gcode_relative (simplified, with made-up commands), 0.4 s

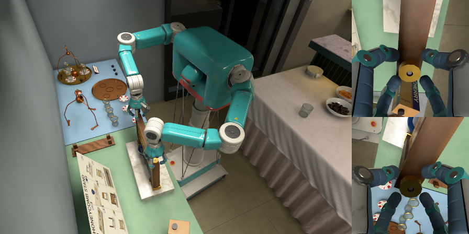R 446 -16 289, 0 0 -100, 83 -55 0, 40, tips 0 -27 123, 27 0 123, 0 26 123, -26 0 123. L 512 284 288, 0 0 -100, -78 -63 0, 40, tips 0 27 123, 27 0 123, 0 -27 123, -27 0 123. Base. Camera 784 794 1160, -41 -57 -71, -83 55 4

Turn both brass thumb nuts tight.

T1 G91 G1 X-5.7 Y-3.8 Z30.3 A1.0 B-1.4 C0.0 S40.4
T2 G91 G1 X-6.6 Y0.8 Z30.3 A0.0 B-1.4 C0.0 S40.2
